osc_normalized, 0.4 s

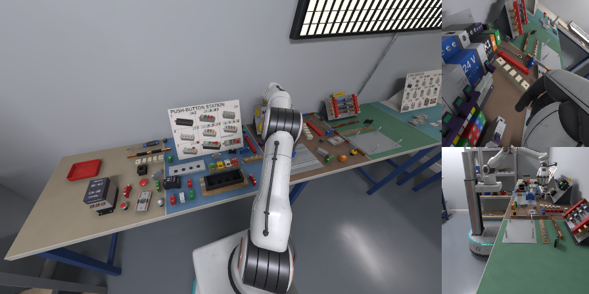R 657 -502 960, 1 0 -100, -14 -99 0, 60, tips 22 11 176, 21 122 178, 9 62 105, -14 57 94, -30 55 84. Base. Head -19 45. Camera 19 128 1588, 67 -23 -71, -32 -95 0

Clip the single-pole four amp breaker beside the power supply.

[0.065, -0.010, -0.207, 0.000, 0.000, 0.000, 0.13, 0.000, 0.000, 0.000, 0.000, 0.000, 0.000, 0.000, 0.000, 0.000, 0.000, 0.000, 0.000, 0.000, 0.000, 0.000, 0.000, 0.000, 0.000, 0.000, 0.000]
